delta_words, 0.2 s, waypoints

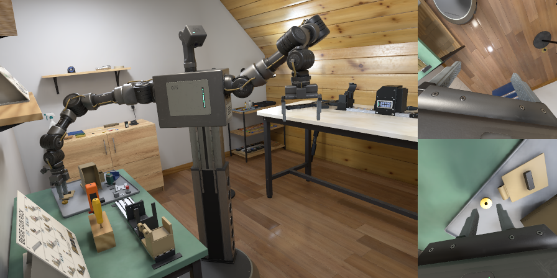R -824 614 1387, 0 100 0, -3 0 100, 40. L 324 245 1064, 0 100 0, 97 0 -25, 110. Base. Camera 1527, -2 27 96, 100 9 0

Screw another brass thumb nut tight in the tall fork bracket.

R left 3 down 1 away 1 tipaway 0 L right 1 B500500500
